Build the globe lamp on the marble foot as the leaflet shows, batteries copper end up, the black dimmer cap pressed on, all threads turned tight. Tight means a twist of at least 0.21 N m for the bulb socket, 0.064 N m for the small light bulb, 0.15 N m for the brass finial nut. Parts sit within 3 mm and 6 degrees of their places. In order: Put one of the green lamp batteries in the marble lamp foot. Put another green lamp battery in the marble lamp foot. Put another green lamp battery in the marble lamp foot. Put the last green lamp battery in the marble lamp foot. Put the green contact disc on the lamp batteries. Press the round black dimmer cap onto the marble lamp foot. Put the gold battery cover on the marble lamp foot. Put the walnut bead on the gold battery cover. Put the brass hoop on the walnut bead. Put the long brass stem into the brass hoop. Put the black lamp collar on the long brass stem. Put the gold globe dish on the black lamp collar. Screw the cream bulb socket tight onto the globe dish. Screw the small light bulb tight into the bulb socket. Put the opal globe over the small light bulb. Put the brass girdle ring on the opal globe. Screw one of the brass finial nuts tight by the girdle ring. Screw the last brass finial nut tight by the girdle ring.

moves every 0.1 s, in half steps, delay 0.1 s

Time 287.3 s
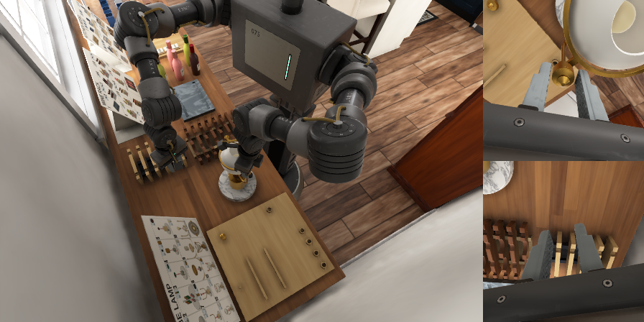C560 R442704360500600500430500429027e429606415 L506699353500600500544500590030e545602315

L500498500500382500500
L500500502500384500500
L500500500498382500500e498500500
L500500500500382498500
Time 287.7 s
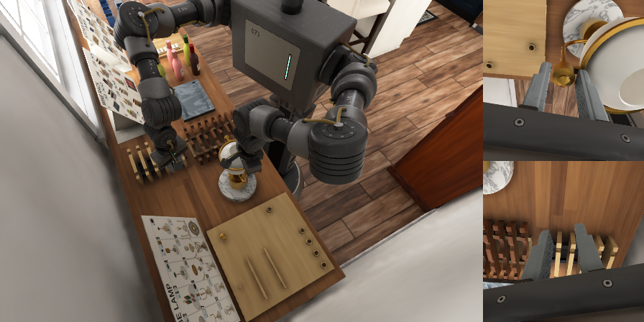C560 R442704360500600500430500429027e429606415 L506699353500600500457500590030e545602315

L500500500500382500500
L500500500500384500500e500500500
L500500500500382500500
L500500500500384500500
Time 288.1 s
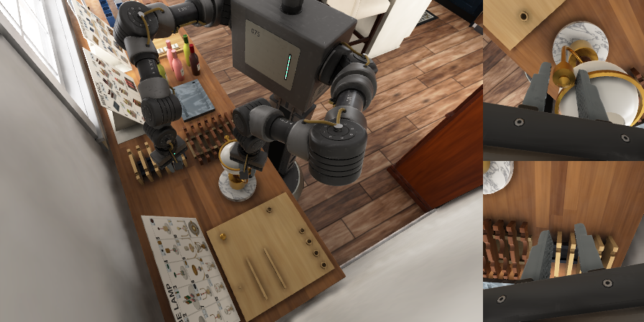C560 R442704360500600500430500429027e429606415 L506699353500600500405500531030e545602315

L500500502500384500500
L500500502500384500500e500500500
L500500500500382500500
L500500500500384498500
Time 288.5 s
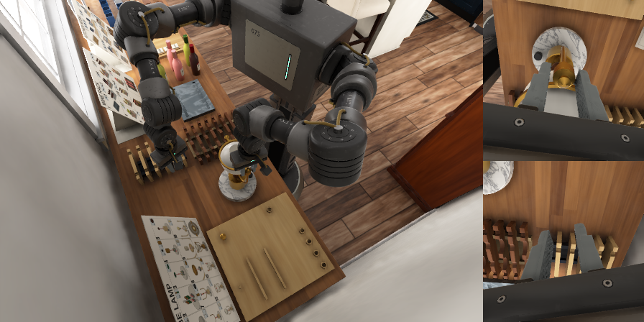C560 R442704360500600500430500429027e429606415 L506699353500600500412500453030e545603315

L500500502500384500500e498500500
L500498500500382500500
L500498500500386500500
L500500500500406500500
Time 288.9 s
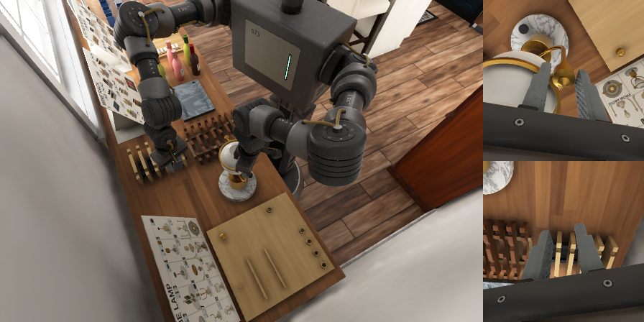C560 R442704360500600500430500429027e429606415 L506699353500600500473500404030e545603315

L500500500500430500500
L500500500500460500500
hold
hold
